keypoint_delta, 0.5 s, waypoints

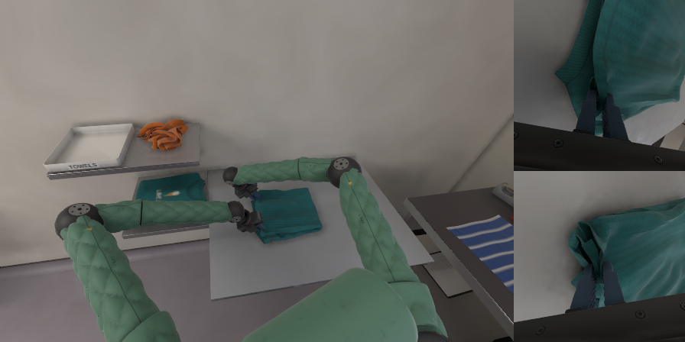R 14 934 818, 57 82 7, 82 -57 9, 11. L 36 936 633, 56 81 17, 81 -58 10, 10. Base. Camera 966, 1 67 74, 100 -2 0

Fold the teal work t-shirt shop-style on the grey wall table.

R495503499504497501497502500 L496504500495504500502498500 B500500500
